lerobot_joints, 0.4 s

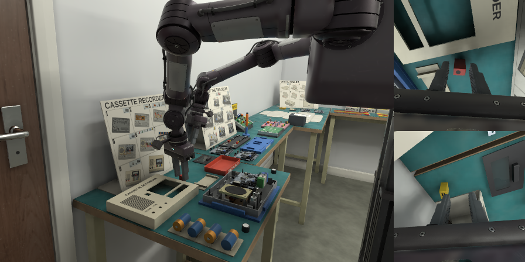R joints 83 28 -118 45 -50 29 44, 639 -254 850, 8 28 -96, -96 27 0, 30. L joints 87 10 -126 73 -48 13 48, 506 35 816, -5 -13 -99, 94 -34 0, 34. Torso joints 788. Base. Camera 63 758 1183, 46 -86 -24, -88 -48 3
{"right_j1.pos": 82.9, "right_j2.pos": 27.5, "right_j3.pos": -118.1, "right_j4.pos": 45.4, "right_j5.pos": -50.0, "right_j6.pos": 29.1, "right_j7.pos": 43.9, "right_grip.pos": 28, "left_j1.pos": 87.4, "left_j2.pos": 10.0, "left_j3.pos": -126.2, "left_j4.pos": 73.0, "left_j5.pos": -47.6, "left_j6.pos": 12.8, "left_j7.pos": 47.8, "left_grip.pos": 31, "t1.pos": 787.8, "forward.pos": 0.0, "left.pos": 0.0, "turn_left.pos": 0.0}

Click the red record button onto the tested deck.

{"right_j1.pos": 82.9, "right_j2.pos": 27.5, "right_j3.pos": -118.1, "right_j4.pos": 45.4, "right_j5.pos": -50.0, "right_j6.pos": 29.1, "right_j7.pos": 43.9, "right_grip.pos": 28, "left_j1.pos": 87.3, "left_j2.pos": 10.0, "left_j3.pos": -126.0, "left_j4.pos": 72.9, "left_j5.pos": -47.8, "left_j6.pos": 12.7, "left_j7.pos": 48.2, "left_grip.pos": 0, "t1.pos": 787.8, "forward.pos": 0.0, "left.pos": 0.0, "turn_left.pos": 0.0}
